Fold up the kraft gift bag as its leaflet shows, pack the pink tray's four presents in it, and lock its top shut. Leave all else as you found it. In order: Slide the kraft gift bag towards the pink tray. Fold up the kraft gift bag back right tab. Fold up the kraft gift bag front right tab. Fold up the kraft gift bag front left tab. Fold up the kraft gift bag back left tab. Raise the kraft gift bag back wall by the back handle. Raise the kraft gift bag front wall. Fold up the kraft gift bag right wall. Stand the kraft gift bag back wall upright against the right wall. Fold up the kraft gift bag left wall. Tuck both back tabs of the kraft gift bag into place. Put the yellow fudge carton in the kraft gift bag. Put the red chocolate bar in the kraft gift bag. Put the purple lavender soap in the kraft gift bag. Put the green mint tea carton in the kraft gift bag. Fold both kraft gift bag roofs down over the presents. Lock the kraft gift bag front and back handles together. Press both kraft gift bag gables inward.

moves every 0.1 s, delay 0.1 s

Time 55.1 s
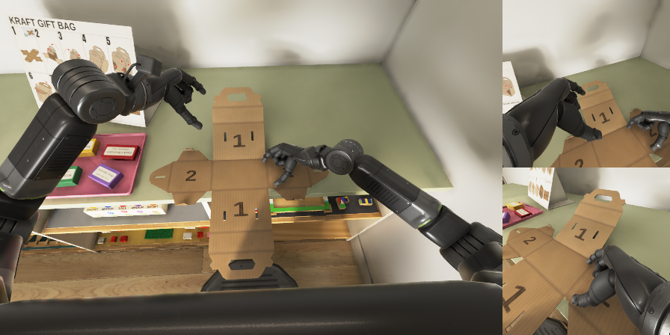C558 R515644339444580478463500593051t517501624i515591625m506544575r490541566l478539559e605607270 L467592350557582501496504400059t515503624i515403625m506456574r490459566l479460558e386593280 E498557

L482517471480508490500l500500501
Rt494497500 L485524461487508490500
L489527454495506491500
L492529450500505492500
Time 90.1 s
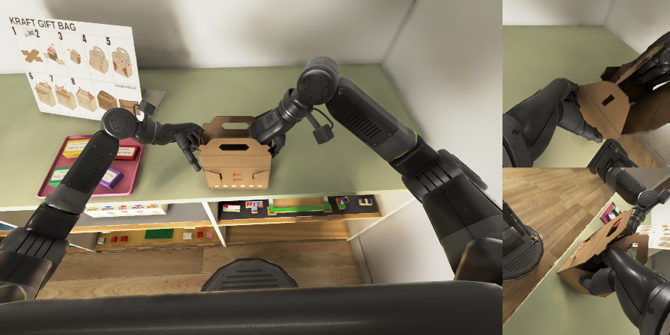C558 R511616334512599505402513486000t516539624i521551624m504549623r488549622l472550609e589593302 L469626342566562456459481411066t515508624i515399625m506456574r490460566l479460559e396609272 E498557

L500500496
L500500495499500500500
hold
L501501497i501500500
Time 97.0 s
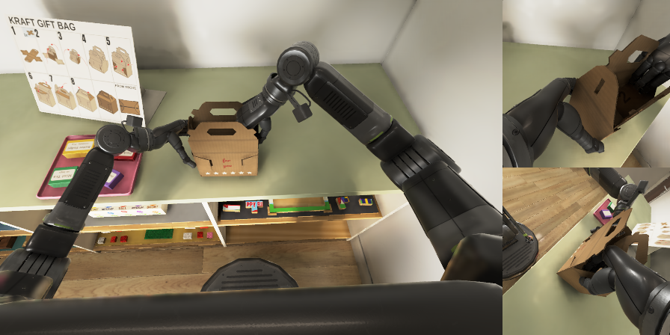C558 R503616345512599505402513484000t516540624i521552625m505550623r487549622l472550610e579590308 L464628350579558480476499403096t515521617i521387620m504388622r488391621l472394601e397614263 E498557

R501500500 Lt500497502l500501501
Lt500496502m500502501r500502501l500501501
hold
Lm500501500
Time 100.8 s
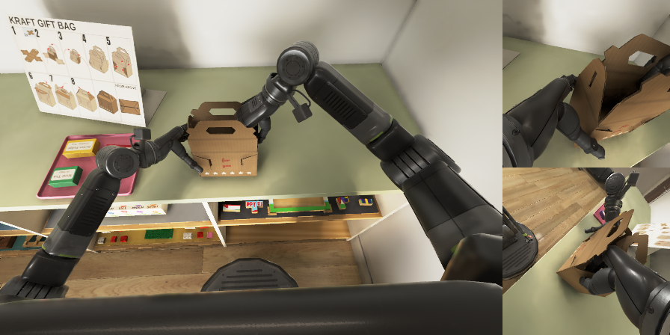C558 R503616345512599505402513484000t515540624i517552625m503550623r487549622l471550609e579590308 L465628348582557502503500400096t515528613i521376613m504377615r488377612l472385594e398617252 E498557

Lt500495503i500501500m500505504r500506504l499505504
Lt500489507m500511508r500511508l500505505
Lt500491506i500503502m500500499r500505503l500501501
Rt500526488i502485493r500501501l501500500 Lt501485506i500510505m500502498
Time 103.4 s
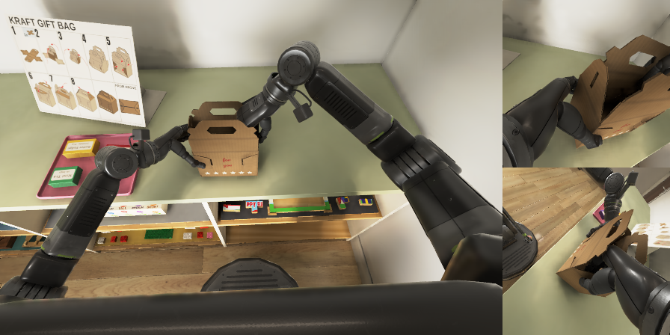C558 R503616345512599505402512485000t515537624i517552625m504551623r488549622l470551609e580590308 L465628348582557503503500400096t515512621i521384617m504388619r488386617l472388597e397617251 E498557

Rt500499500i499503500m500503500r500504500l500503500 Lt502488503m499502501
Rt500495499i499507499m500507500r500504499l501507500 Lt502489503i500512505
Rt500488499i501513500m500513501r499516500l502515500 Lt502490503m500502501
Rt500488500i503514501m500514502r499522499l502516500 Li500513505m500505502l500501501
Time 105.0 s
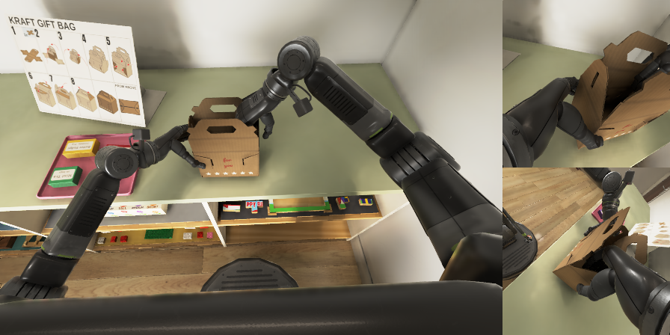C558 R503613348513599504402513485030t515524625i521569626m504569625r488568622l474573609e578588310 L465628348582557502503500400096t516513621i522386618m504389622r488389619l472392599e397617251 E498557

R500478511r499500500l504501500
R500472509r499501500l503501500
R500467504r499503500 Lt498485503i497513505m500507502r500502501l500501501
R500463502 Li496515505l500502502
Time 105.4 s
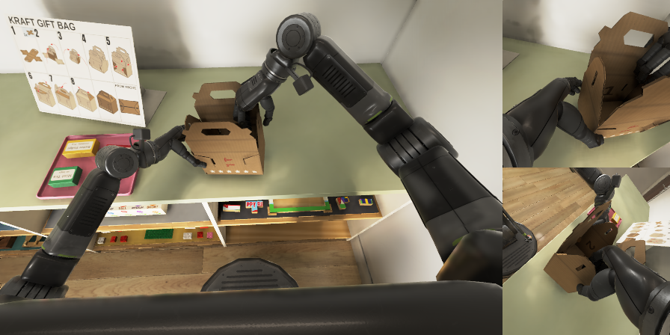C558 R503604352514599503402514485030t515524625i521569626m504569625r488566621l474571609e575582313 L466628348582557503503500400096t518510622i523386619m503393623r488389619l472392599e398617251 E498557

R501462501r499504500 Lt498485503i497518506m501501500r500503502
R502464500500501502500r499504500 L501500499500500500500t499488502i500507502r500499499l500499500
R507469500497505504500 Lt499498501i501500501m500500501
R513473501494510506500r499503501 Lt499506500i501495500m500499501
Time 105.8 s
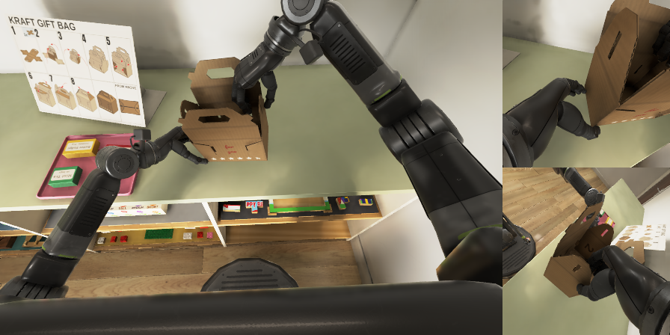C558 R504589352512599502402512487030t515524625i521569626m504569625r487570621l474573609e574575316 L466629348582557503503500400082t516494625i520401624m504394623r488390619l472393600e398617251 E498557

R521486502491516508500 Lt499514499i501498501m500505502r500509502l500506503
R525497503489520510500 Lt500516498i500498500m500499501r500504502l500502502
R522504502490517509500 Lt500515496i500492497m500494499r500498500l500496498
R512502500494509505500l503500499 Ll500494497
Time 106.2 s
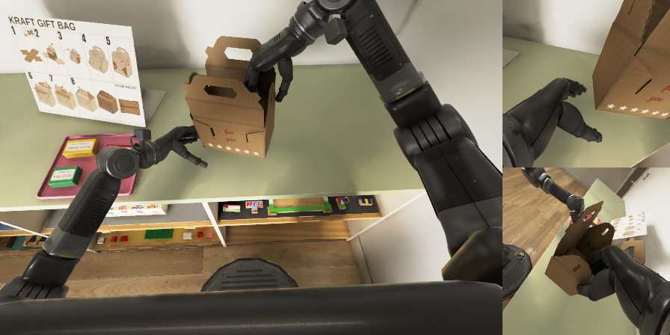C558 R511587353498599488400500510030t515524625i521569626m504569625r487571622l474573609e582579312 L465629348582557502503500400096t515512623i521396624m504393624r488393621l472396603e397617251 E498557

Rr500499500
Rl503499499 Ll500498499
R500499499500500500500
Ll499497498
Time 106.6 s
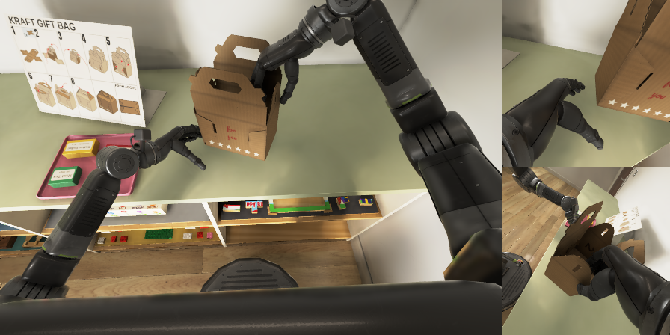C558 R512587353497599486401499512030t515524625i521569626m504569625r487570622l474572608e583579312 L466628348582557502503500400096t515516621i521389622m504389623r488389620l472392600e398617251 E498557

R503499499500501501500l503500500 Ll500499499
R508500499497506503500 L500498499
R513501500494512506500 L499498499
R517504501491517509500l504500500
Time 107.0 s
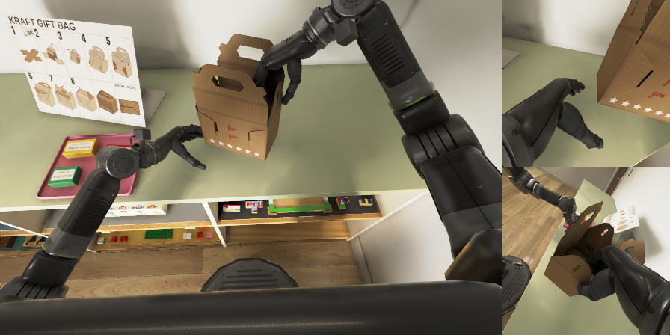C558 R514587353492598482402495520030t515524625i521569626m504569625r487570622l474572609e586581310 L465628348582557502503500400096t515516621i521389622m504389623r488389620l472391599e397617251 E498557

R519508502489520510500 L500499499
R517512502488521510500
R512513502487521510500l504500500
R508515502488520511500
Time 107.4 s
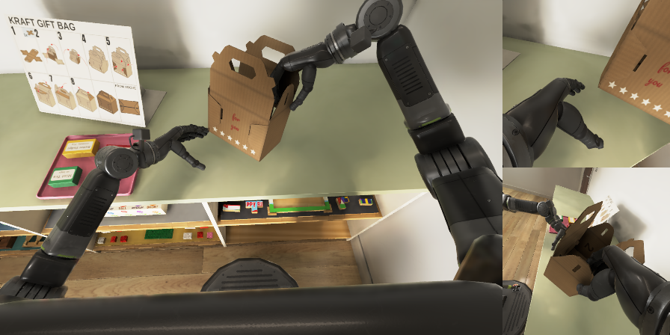C558 R520591354472592472413488548030t515524625i521569626m504569625r488570622l475572609e593589302 L465628348582557503503500400096t515516621i521389622m504389623r488389620l472391599e397617251 E498557

R506518502488521511500
R503520501488520510500r500500499
R500521501488521510500
R497522502488521510500l503501499
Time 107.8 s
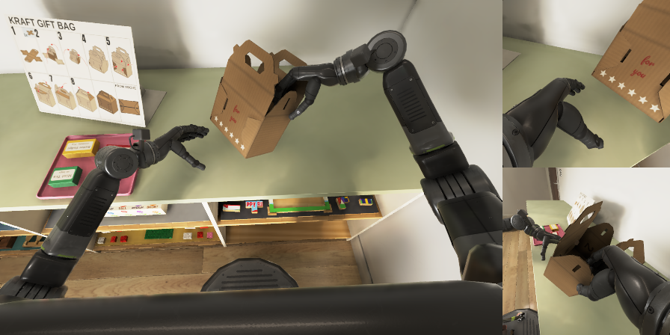C558 R520599355450581469433487573030t515524625i521569626m504569625r488570621l475572609e597597292 L465628348582557503503500400096t515516621i521389622m504389623r488389620l472391599e397617251 E498557

R496524502488521511500
R495524501488520511500r499500500
R495525500488520510500
R495524501488520510500r499500501
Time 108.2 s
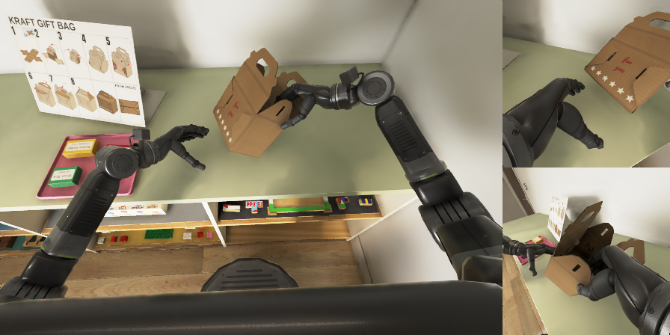C558 R518607356432568473456492589030t515524625i521569626m504569625r488570621l475572609e597604285 L465628348582557503503500400096t515516621i521389622m504389623r488389620l472391599e397617251 E498557

R495522501489519509500
R497514500493512506500
Rr499499500
hold
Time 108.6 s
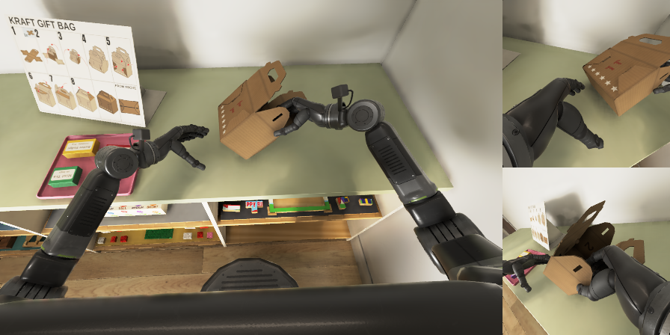C558 R516615356420557481476500597030t515524625i521569626m504569625r487570622l475572609e596611276 L465628348582557503503500400096t515516621i521389622m504389623r488389620l472391599e397617251 E498557

R500499500500500500500
hold
Rr500499500
hold
R500499499
R500499498 L499499499
hold
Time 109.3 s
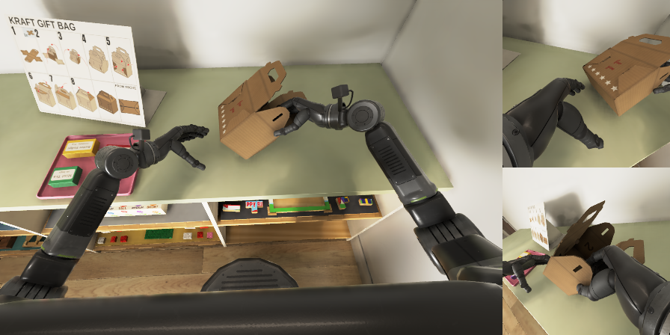C558 R516615356420557480476500597030t515524625i521569626m504569625r488570622l474572609e596611276 L465628348582557503503500400096t515516621i521389622m504389623r488389620l472391599e397617251 E498557

hold
hold
R500493498 L492493499
R500488498 L483487499
R500489499502497499500r499499499 L477484499
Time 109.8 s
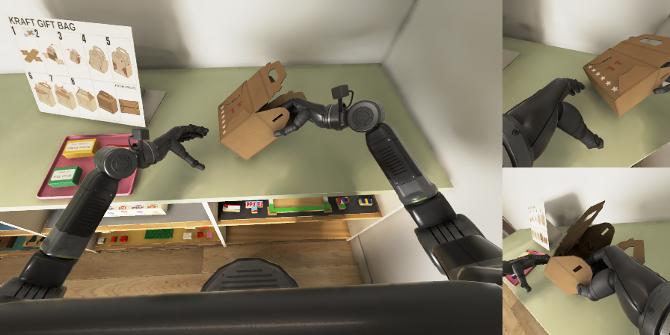C558 R516613356420557480476500597030t515524625i521569626m504569625r488570622l474572609e597610276 L463627348582557503503500400096t515516621i521389622m504389623r488389620l472391599e394616251 E498557

R499494501504493498500 L478484499
R500498503506491497500 L478483499
R500500503506490497500 L479482499
R500502503507489497500 L481481500500500502500
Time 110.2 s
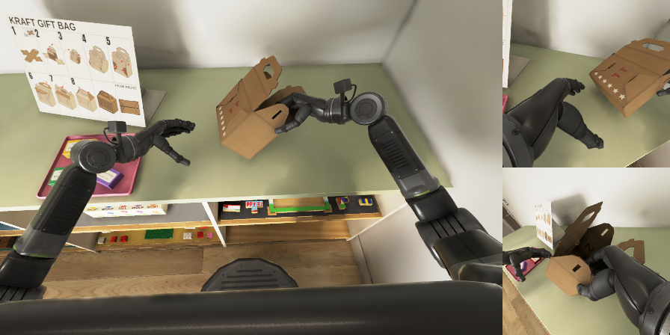C558 R516611356424561477469496595030t515524625i521569626m504569625r487570621l474572609e597609279 L455621348582557503503500400096t515516621i521389622m504389623r488389620l472391599e390612250 E498557

R500502503507488496500 L483479500500501503500
R499502504508487496500 L485476501500501504500
R499501504508486496500 L487474503500501505500
R498501503509485495500r500500501 L491471504500501507500
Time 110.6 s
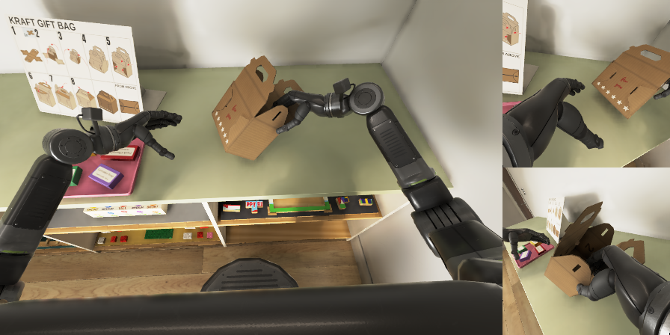C558 R516613357433568471451489586030t515524625i521569626m504569625r487570621l474572609e594606285 L447612348579561502502500400096t515516621i521389622m504389623r488389620l472391599e383605253 E498557

R497500503509485495500 L494471504501502508500
R496497503510485495500 L496470504501502508500
R496494503510484495500 L496470505500502508500
R495493502510484495500 L496469505500501509500
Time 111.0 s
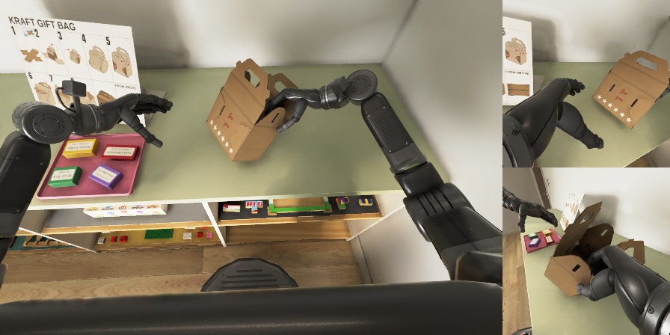C558 R516613359443575467435483574030t515524625i521569626m504569625r488570622l474572609e591604290 L444602350573568501500501400096t515516621i521389622m504389623r488389620l472391599e381600258 E498557

R494494501510484495500 L497470505500501509500
R493494500510483494500 L500470505501502509500
R493494500510483494500r500499499 L503470505500502509500
R492493499510483495500 L507470506500502509500
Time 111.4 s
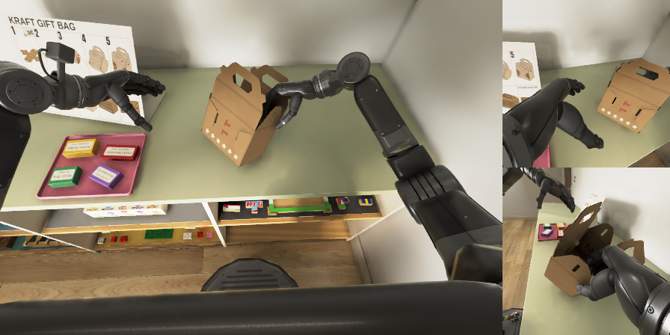C558 R513611359459585466416480551030t515524625i521569626m504569625r488570622l474572609e585598300 L442589353563578500498501400096t515516621i521389622m504389623r488389620l472391599e379591270 E498557

R492495498510483495500 L512472506500502509500
R491495498510484495500r499500500l503502500 L518476506501502509500
R491496497510484495500 L522479506501502509500
R490497496510484495500 L526484506501502508500
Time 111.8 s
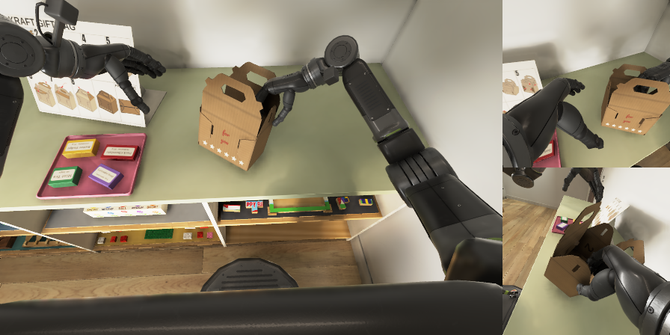C558 R510610359473592471406481527030t515524625i521569626m504569625r488570621l475572609e580593305 L447579355553585498495501400096t515516621i521389622m504389623r488389620l472391599e383585282 E498557

R491498495510484495500 L528487506500501508500
R491498495509485495500 L529491505500501507500
R491498494508486495500 L530492505500501506500
R490498494508487496500 L531493504501501505500
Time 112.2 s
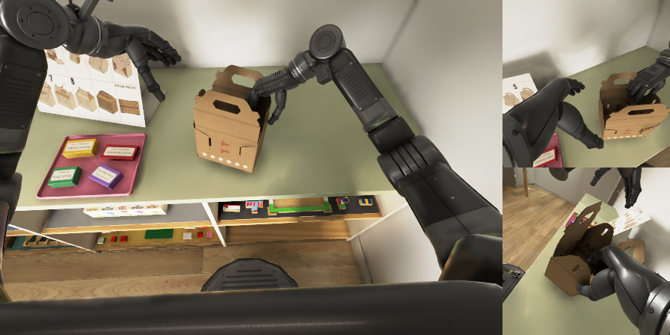C558 R507610358486597479401487504030t515524625i521569626m504569625r488570621l474572609e576589309 L458575358543590497493500400096t515516621i521389622m504389623r488389620l472391599e391581294 E498557

R491499494508488497500l503501499 L530493504501501505500
R492499493507488497500 L530494504500501505500
R493500493506489496500 L530494504500501506500
R494500494506490497500 L530494505500501506500
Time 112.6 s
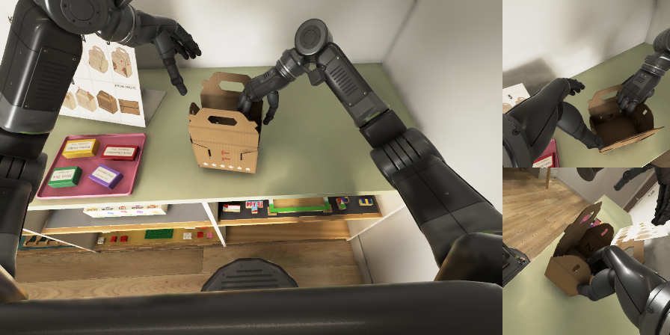C558 R503610356495599487401493485030t515524625i521569626m504569625r487570621l474572608e572588311 L469573360537593497492500400096t515516621i521389622m504389623r488389620l472391599e401577302 E498557

R495500495505492498500 L528494504501501505500
R497499496503495499500 L518496502501501503500
hold
L500499499500500500500
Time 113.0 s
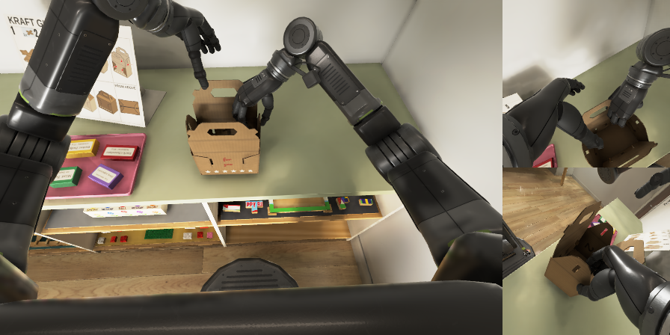C558 R501610355498600492403497476030t515524625i521569626m504569625r487570621l474572608e571587312 L478571361531595497490500400096t515516621i521389622m504389623r488389620l472391599e407574307 E498557

hold
Rl504501500
hold
L501499499i500501500
Rl503501500 Lt500499501i500502501m500501500
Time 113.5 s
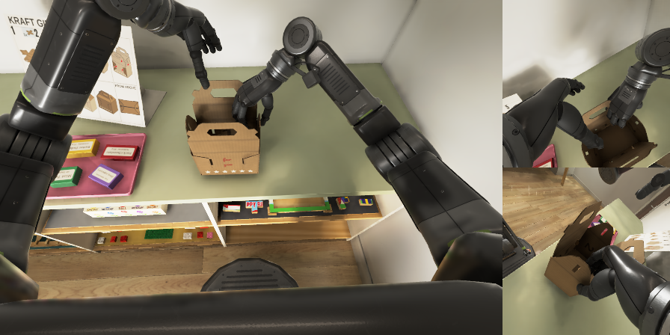C558 R501610355499600492403497476030t515524625i521569626m504569625r487570621l475572609e571587312 L478572361531595497490500400096t515516621i521389622m504389623r488389620l472391599e407574307 E498557

Lt500498502i500503502m500502501r500501500l500501501
Rr499499501 Lt500496502i500504502m500504502r500503501l500502502
Lm500504502r500503502l500504503
Lr500503502
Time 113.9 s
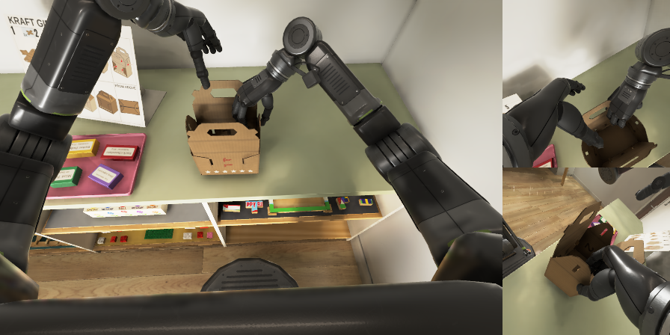C558 R501610355499600492403497476030t515524625i521569626m504569625r487570622l474572609e571587312 L478572361531595497490500400096t515515622i521392623m504391624r488390620l472392600e407574307 E498557

hold
hold
Rr500500499
hold
hold
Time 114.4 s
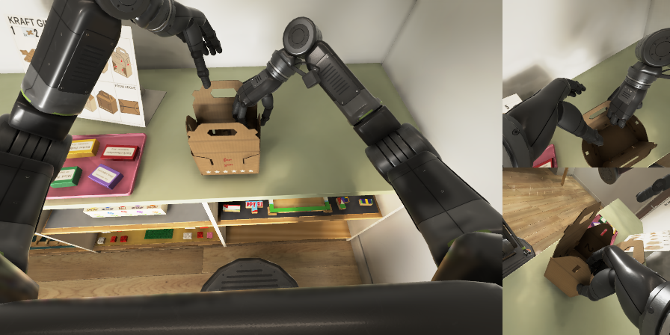C558 R501610355499600492403497476030t515524625i521569626m504569625r487570622l474572609e571587312 L478572361531595497490500400096t515512623i521394624m504394625r488393622l472395602e407574307 E498557

hold
hold
hold
hold
hold
hold
hold
Rl503501499
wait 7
Rr499499500l504501500
hold
hold
hold
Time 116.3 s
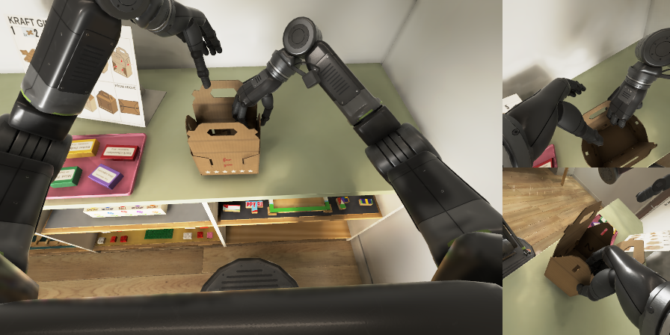C558 R501610355499600492403497476030t515524625i521569626m504569625r487570622l475572609e571587312 L478572361531595497490500400096t515512623i521394624m504394625r488393622l472395602e407574307 E498557

Rl503501500
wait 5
Rl504501499
hold
hold
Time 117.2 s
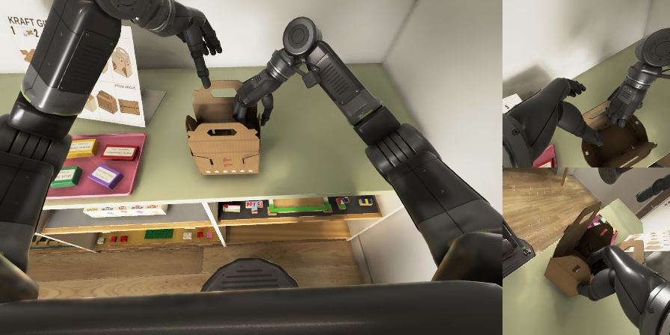C558 R501610355499600492403497476030t515524625i521569626m504569625r487570622l474572609e571587312 L478572361531595497490500400096t515512623i521394624m504394625r488393622l472395602e407574307 E498557

hold
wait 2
R500501500499500500500 L501512500t500492501i500508501m500504500r500504500l500503502
R500504501r500500501l503501500 L501525502t500491501i500510501m500505500r500505500l500504502
R500505502498500500500 L501534503t500492501m500505500r500505500
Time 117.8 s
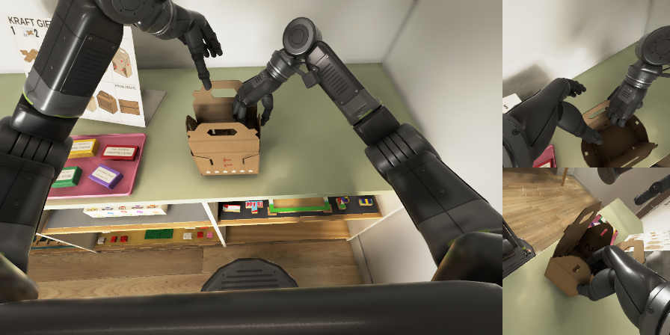C558 R501611355499600491403497476030t515524625i521569626m504569625r487570622l474572609e570587312 L478576362531595497490500400092t515506624i521402625m504397625r488397622l472398603e406577306 E498557

R500505502498500500500 L501533503t500494500i500506500m500505500r500505500l500502501
R500505502498500500500r500499500 L501532502t500494500i500506500m500505500r500505500l500500501
R500504501498500500500r500499499 L501533502t500494500i500506500m500505500r500505500
R500502500 L501531503t500494500i500506500m500505500r499505500l500501501
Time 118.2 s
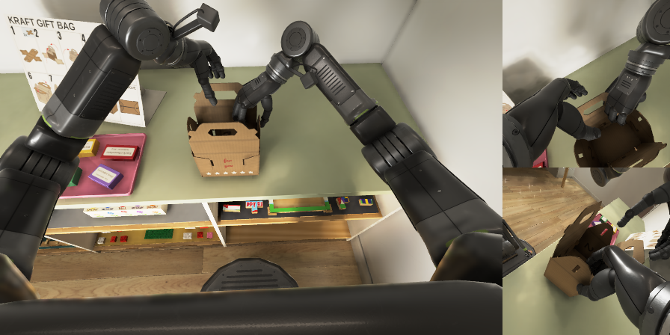C558 R501614356499599488403496476030t515524625i521569626m504569625r488570622l475572609e569587312 L479590363531595497490500400077t515498624i521409625m504403625r488403622l472399604e405585302 E498557

L501530502t500494500i500506500m500505500r499505500l500504502
L501524501t500494500i500506500m500505500r500505500l500504502
Rr499500500 L500520500t500495500i500506500m500505500r500505500
Rl503501499 L500517500t500495500i500506500m500505500r500505500l500504502
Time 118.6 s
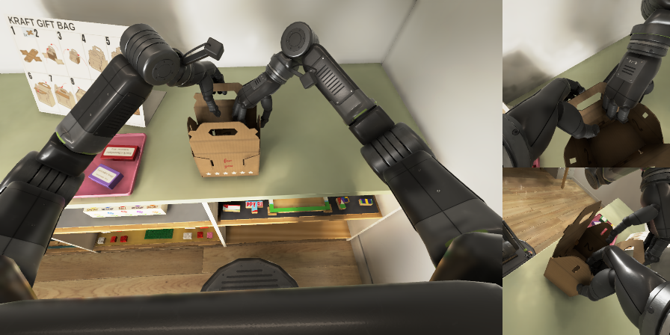C558 R501614357498599488403496476030t515524625i521569626m504569625r488570622l475572609e569587312 L479601364531595497490500400064t515492624i521417625m504409625r487409622l472404607e405590298 E498557

L500515499t500495500i500505500m500505500r500505500l500504502
L501509499t500496500i500505500m500505500r500505500l500504502
Lt500496500i500505500m500505500r500505500l500505502
Rl503501500 Lt500496500i500505500m500505500r500505500l500505501
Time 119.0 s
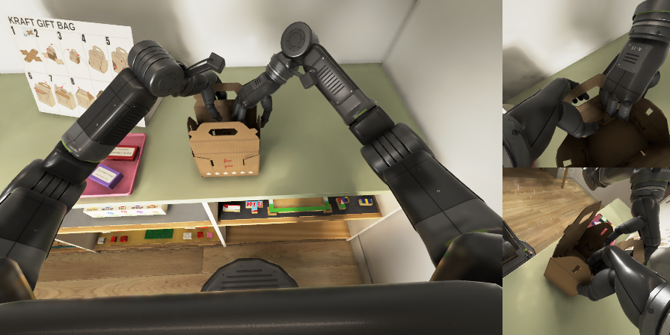C558 R501614357499599488403496476030t515524625i521569626m504569625r488570622l475572608e569587312 L479605365531595497490500400052t515487624i521423625m504415625r487415622l472409609e405592297 E498557

Li500504500m500505500r500505500l500505501
Lt500497500i501504500m500505500r500505500l500504500
Lt500497500i501504500m500505500r500505500l500504500
Lt500497500i500504500m500505500r500505500
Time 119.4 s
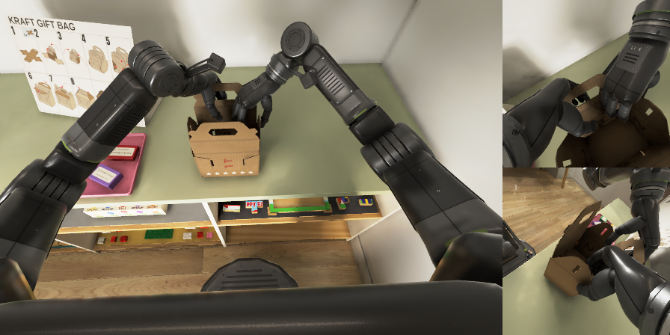C558 R501614357499599488403496476030t515524625i521569626m504569625r488570622l475572609e569587312 L479605365531595497490500400043t515483624i521429625m504421625r487421622l472416610e405592297 E498557

Lt500497500i500504500m500505500r500505500l500504500
Lt500497500i500504500m500505500r500505500l500504500
Rl503502500 Lt500497500i500504500m499505500r500505500
Lt500496500i500504500m499505500r500505500l500503500
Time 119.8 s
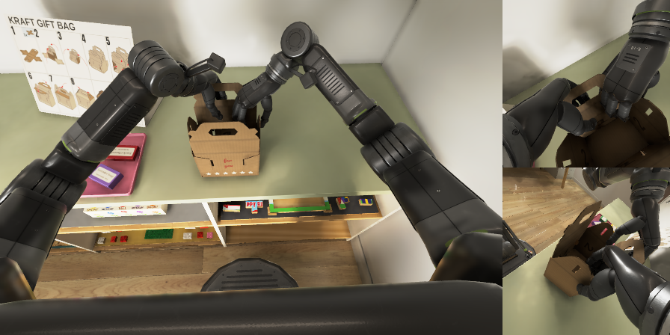C558 R501614357499599488403496476030t515524625i521569626m504569625r488570622l475572609e569587312 L479605365531595497490500400035t515480624i521433625m504427625r487427622l472420610e405592297 E498557

Rr499500500 Li500504500m500505500r500505500l500503500
Lt500496500i500504500m500505500r500505500l500504500
Rl503501500 Lt500496500i500504500m500505500r500505500l500504500
Lt500496500i500504500m500505500r500505500l500504500
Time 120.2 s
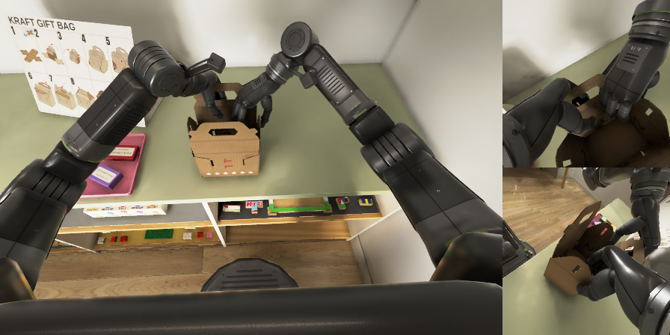C558 R501614357499599488403496476030t515524625i521569626m504569625r488570622l475572609e569587312 L479605365531595497490500400024t515475624i521438625m504434625r487434622l472425610e405592297 E498557

Lt500496500i500504500m500505500r500505500l500504500
Lt500496500i500504500m500505500r500505500l500505500
Lt500496500i500504500m500505500r500505500l500505500
Lt500496500i500504500m500505500r500505500l500505500
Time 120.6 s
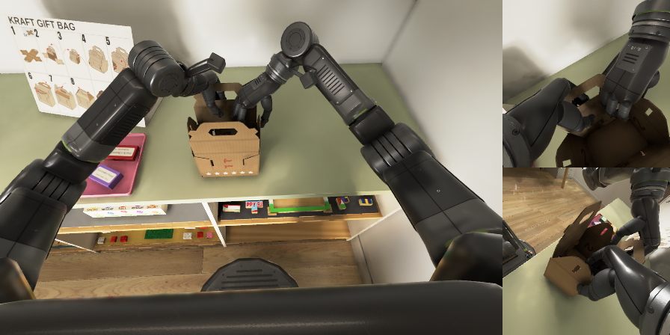C558 R501614357499599488403496476030t515524625i521569626m504569625r487570622l475572609e569587312 L479605365531595497490500400014t515470624i521443625m504440625r487440622l472430610e405592297 E498557

Lt500496500i500505500m500505500r500505500l500506500
Lt500496500i500505500m500505500r500505500l500506500
Rl503501499 Lt500495500i500504500m500505500r500505500l501506500
Lt499495500i500500499m500505500r500504500l501506500
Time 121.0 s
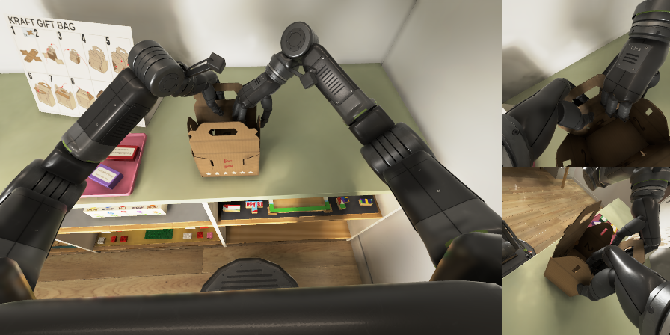C558 R501614357499599488403496476030t515524625i521569626m504569625r488570622l475572609e569587312 L479605365531595497490500400004t516466624i521447626m504446625r487446622l472438610e405592297 E498557

Lt499495500i500500499r500503500l500506500
Lt500495500l500506500
Lt501495498i499504499m500502499r500504500l500508500
Lt502482493i499512496m501505497r500504500l500508500
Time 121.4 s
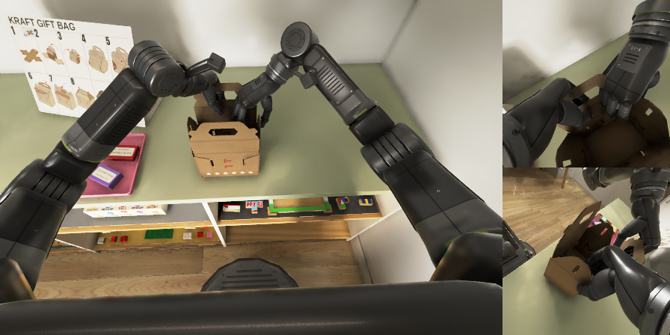C558 R501614357499599488403496476030t515524625i521569626m504569625r487570622l475572609e569587312 L479605365531595497490500400000t515462625i521446625m504449626r487450622l472445610e405592297 E498557

L500499499t504470485i498519492m501509495
Lt505465481i498521490m501511494
Lr501506497
Lt504466481i497522489m501511494r502507497
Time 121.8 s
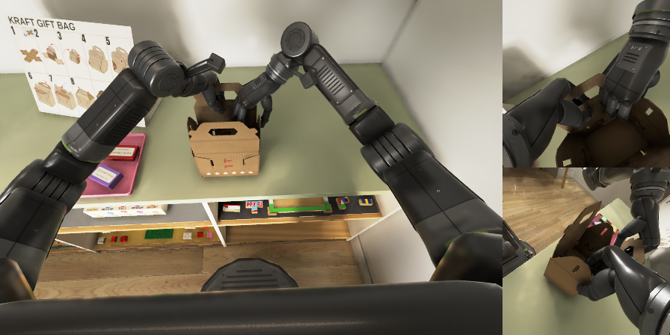C558 R501614357499599488403496476030t515524625i521569626m504569625r487570622l475572609e569587312 L479605364531595497490500400000t516459624i522448625m504450625r487452622l472451610e405592297 E498557

R500497499
R500494499l503502500
R500491499
R500488499
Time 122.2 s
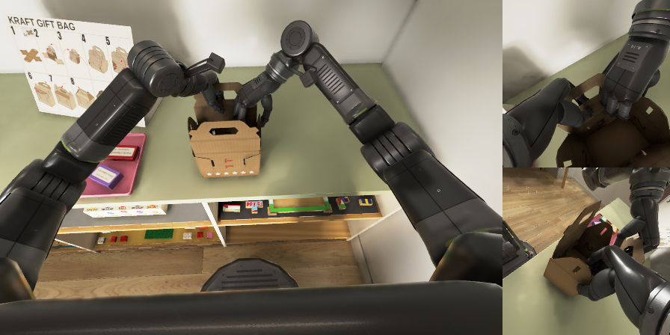C558 R501613356499599488403496476030t515524625i521569626m504569625r487570622l474572609e569587312 L479605364531595497490500400000t517460624i521449625m508450625r488453622l472451610e404592297 E498557

R500486499
R500485500r499501500l503502500
R500484500
R500485500t500502499
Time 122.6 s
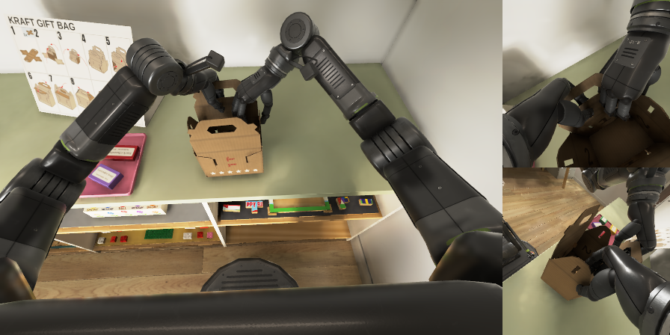C558 R501609356501599487403497476032t515522625i521569626m504569625r487570622l474571609e568585313 L479604365532595498490501401000t517460624i521449625m508450625r488453622l472451610e404592297 E498557

R500489499l503502500 Lt502466481i498520490m497512493r501506496
hold
Rt500502500
Rt500502500r501500500l504502499 Lm499511494
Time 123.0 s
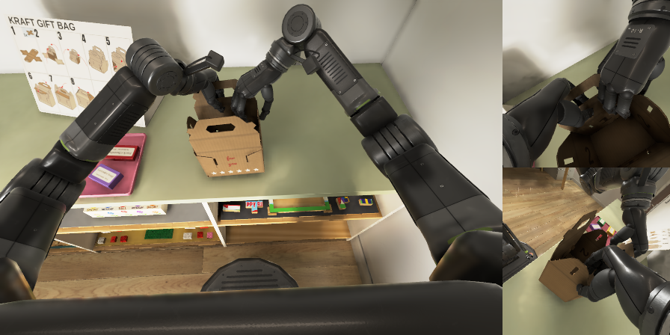C558 R501606357499599487403496476030t515524624i521569626m504569625r487570622l473572609e568584314 L479604365532595498490501401000t517460624i522449625m505450625r488452622l472451610e404592297 E498557

hold
hold
Rr500499500 Lm497512493r501506497
R500497499 L500505499
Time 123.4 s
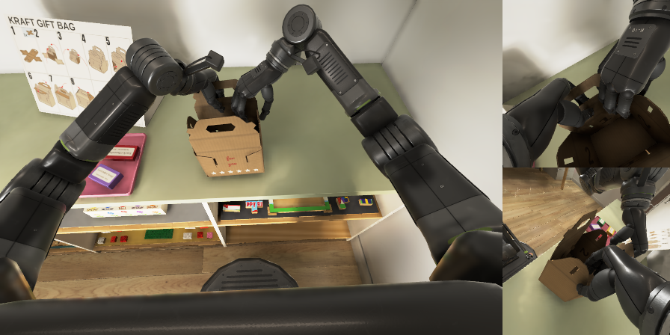C558 R501606357499599488403496476030t515524624i521569626m504569625r488570622l474572609e568584314 L479604365532595498490501401000t517460624i522449625m507450625r488453622l472451610e404592297 E498557

L500507499
R500495499 L500509499m500511494
R500492499 L499511499
R501489500l504501499 L499511499m501509495
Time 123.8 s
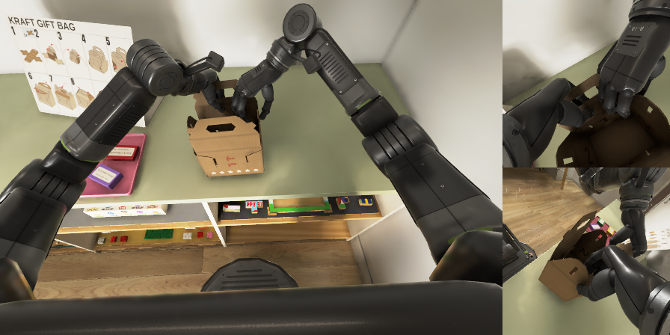C558 R501605357499599488403496477030t515524624i521569626m504569625r488570622l474572609e568583314 L479604365532595498490502401000t517460624i522449625m502451625r488453622l472451610e404592297 E498557

R501488500 L498511499t501466481m503508496
R501487500 Lt503465481m502509495r501505497
R500485499t500499500
R500483499
